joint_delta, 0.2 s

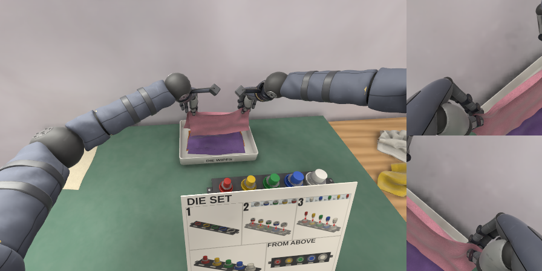R joints 100 32 -122 79 74 -32 51, 691 -160 184, 5 7 -100, 97 22 6, 0, tips 15 45 122, 23 55 125, 4 54 125, -13 48 122, -28 50 110. L joints 70 19 -72 79 38 -70 57, 676 37 195, 7 -6 -100, -100 6 -7, 0, tips 15 -40 125, 23 -52 126, 8 -51 126, -13 -47 121, -27 -49 109. Torso joints 802. Base. Head 0 48. Camera 129 0 661, 67 0 -74, 0 -100 0

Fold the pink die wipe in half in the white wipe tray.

R476477510441522514464500t504530482i496479490m501489495r500500500l500500500 L504480503443501530475500t505459477i496523489m497512493r500500500l500500500 B500500500
